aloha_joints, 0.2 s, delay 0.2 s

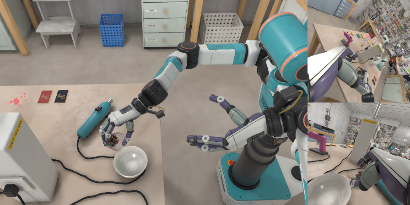R joints 99 7 -79 74 42 -44 68, 717 196 965, 30 50 -82, 85 24 46, 52, tips 14 12 123, 21 79 123, 4 79 123, -13 77 120, -28 74 108. L joints 93 75 -20 126 78 -91 142, 470 300 1223, 75 -64 -17, -54 -74 40, 93, tips 15 10 122, 21 -103 119, 4 -105 123, -13 -106 119, -28 -101 98. Torso joints 229. Camera 597 637 1673, -2 -66 -75, -100 3 0
[1.621, 1.310, -0.353, 2.206, 1.363, -1.596, 2.485, 1.00, 0.015, 0.010, 0.122, 0.021, -0.103, 0.119, 0.004, -0.105, 0.123, -0.013, -0.106, 0.119, -0.028, -0.101, 0.098, 1.723, 0.128, -1.371, 1.292, 0.733, -0.762, 1.191, 0.56, 0.014, 0.012, 0.123, 0.021, 0.079, 0.123, 0.004, 0.079, 0.123, -0.013, 0.077, 0.120, -0.028, 0.074, 0.108, 0.229]

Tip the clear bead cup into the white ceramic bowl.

[1.622, 1.309, -0.353, 2.206, 1.363, -1.597, 2.486, 1.00, 0.015, 0.010, 0.122, 0.021, -0.103, 0.119, 0.004, -0.105, 0.123, -0.013, -0.106, 0.119, -0.028, -0.101, 0.098, 1.733, 0.109, -1.445, 1.375, 0.491, -0.845, 1.201, 0.40, 0.015, 0.035, 0.118, 0.021, 0.066, 0.122, 0.004, 0.070, 0.121, -0.012, 0.073, 0.119, -0.028, 0.074, 0.108, 0.229]
